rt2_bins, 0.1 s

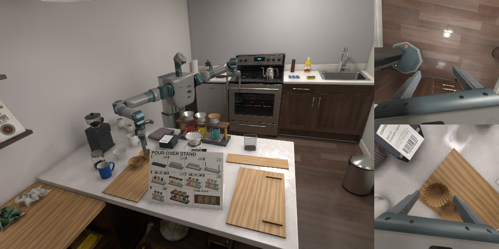R 409 -704 100, 1 1 -100, 83 -56 0, 110. L 401 400 248, 0 0 -100, 75 66 0, 104. Base. Camera 1628 -1341 923, -67 59 -45, 69 72 -10

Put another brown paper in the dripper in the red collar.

0 127 127 128 128 128 128 35 128 128 128 128 128 128 47 128 128 128
